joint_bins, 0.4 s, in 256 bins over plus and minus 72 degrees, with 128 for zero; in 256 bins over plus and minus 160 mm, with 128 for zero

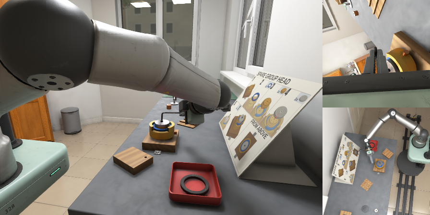R joints 21 66 67 88 5 54 3, 503 357 124, -41 78 -47, 9 -48 -87, 4. Torso joints 448. Base. Camera 541 -276 326, -18 94 -28, 98 19 0

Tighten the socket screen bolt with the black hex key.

145 121 132 155 137 92 132 0 128 128 128 128
